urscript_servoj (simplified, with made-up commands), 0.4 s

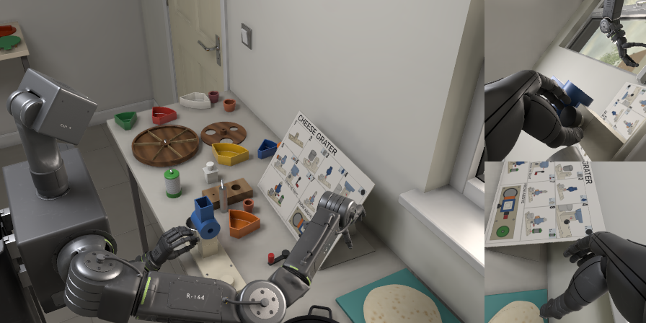R joints 69 29 -57 68 64 -58 -28, 702 -157 231, 30 -14 -94, 61 79 7, 72, tips 13 -3 105, 18 82 105, 3 81 105, -10 82 102, -24 82 89. L joints -25 14 -19 91 13 64 -29, 374 147 78, 100 0 0, 0 26 -97, 37, tips 13 -15 104, 18 -64 105, 3 -64 105, -10 -64 102, -23 -66 92. Torso joints 830. Base. Camera 48 -899 1151, 35 73 -59, 90 -44 -2
right: servoj([1.2049, 0.5059, -0.9907, 1.1834, 1.1214, -1.0138, -0.4872])
right: rq_move(27)
right: set_thumb([0.013, -0.003, 0.105])
right: set_index([0.018, 0.082, 0.105])
right: set_middle([0.003, 0.081, 0.105])
right: set_ring([-0.010, 0.082, 0.102])
right: set_little([-0.024, 0.082, 0.089])
left: servoj([-0.4403, 0.2372, -0.3370, 1.5910, 0.2339, 1.1127, -0.5037])
left: rq_move(139)
left: set_thumb([0.013, -0.015, 0.104])
left: set_index([0.018, -0.064, 0.105])
left: set_middle([0.003, -0.064, 0.105])
left: set_ring([-0.010, -0.064, 0.102])
left: set_little([-0.023, -0.066, 0.092])
set_torso([0.830])
set_base([0.000, 0.000, 0.0000])

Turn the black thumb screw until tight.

right: set_thumb([0.013, -0.003, 0.104])
right: set_index([0.018, 0.081, 0.105])
right: set_middle([0.003, 0.081, 0.106])
left: servoj([-0.4369, 0.2311, -0.3423, 1.5815, 0.2299, 1.1135, -0.5066])
left: rq_move(138)
left: set_index([0.018, -0.063, 0.105])
left: set_middle([0.004, -0.064, 0.105])
left: set_ring([-0.010, -0.063, 0.102])
left: set_little([-0.023, -0.065, 0.092])
set_base([0.000, 0.000, -0.0002])
